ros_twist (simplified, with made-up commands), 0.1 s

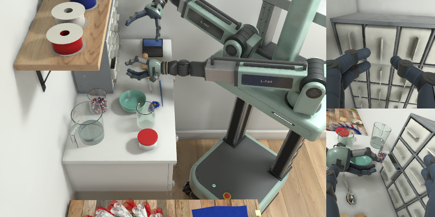R 309 -523 242, 90 29 -32, 40 -84 37, 126, tips 0 -75 146, 12 74 147, -12 74 147. L 435 -484 121, 61 -78 -10, 6 -8 99, 30, tips 0 24 145, 12 -23 146, -12 -23 146. Camera 1140 398 1083, -49 -46 -74, -70 72 1

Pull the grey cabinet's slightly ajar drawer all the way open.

right_twist: {linear: {x: 0.000, y: 0.000, z: 0.000}, angular: {x: 0.00, y: 0.00, z: 0.00}}
right_gripper: {position: 0.126}
right_thumb: {thumb_x: 0.000, thumb_y: 0.000, thumb_z: 0.000}
right_index: {index_x: 0.000, index_y: 0.000, index_z: 0.000}
right_middle: {middle_x: 0.000, middle_y: 0.000, middle_z: 0.000}
left_twist: {linear: {x: 0.052, y: -0.058, z: -0.005}, angular: {x: 0.00, y: 0.00, z: 0.00}}
left_gripper: {position: 0.022}
left_thumb: {thumb_x: 0.000, thumb_y: 0.000, thumb_z: 0.000}
left_index: {index_x: 0.000, index_y: 0.010, index_z: 0.005}
left_middle: {middle_x: 0.000, middle_y: 0.010, middle_z: 0.005}
